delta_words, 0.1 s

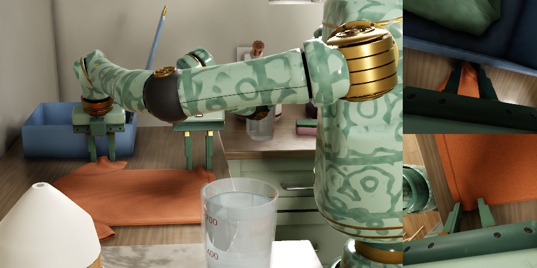R -7 445 1171, 2 97 -26, -100 0 -7, 31. L -226 444 1225, -1 98 21, 100 0 7, 31. Base. Camera 460, 0 31 95, 100 0 0

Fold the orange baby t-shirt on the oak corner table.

R left 2 down 2 tipaway 0 close 4 L left 1 down 2 tipaway 0 close 5 B500500500
